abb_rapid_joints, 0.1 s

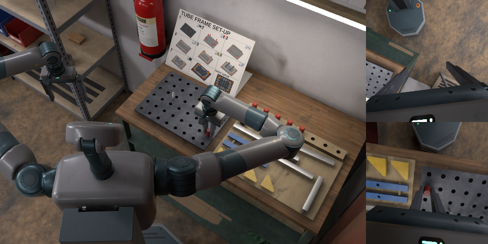R joints 61 69 -63 131 -98 96 -85, 441 -360 64, 0 0 -100, 59 81 0, 23. L joints 115 47 -102 116 -72 89 -113, 524 236 237, 0 0 -100, 0 100 0, 128. Torso joints 715. Base. Camera -490 -259 1510, 57 1 -82, -2 -100 -2
T_ROB_R: MoveAbsJ [60.9,69.0,-63.4,130.6,-98.5,95.8,-85.2], vmax, fine, tool0;
T_ROB_R: g_MoveTo 23.2;
T_ROB_L: MoveAbsJ [114.6,47.4,-101.8,115.9,-72.4,88.8,-113.4], vmax, fine, tool0;
T_ROB_L: g_MoveTo 128.0;
Set_torso [714.9];
Set_base [0.0,0.0,0.0];

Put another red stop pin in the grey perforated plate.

T_ROB_R: MoveAbsJ [60.2,68.9,-63.7,130.5,-99.3,95.2,-85.2], vmax, fine, tool0;
T_ROB_R: g_MoveTo 0.0;
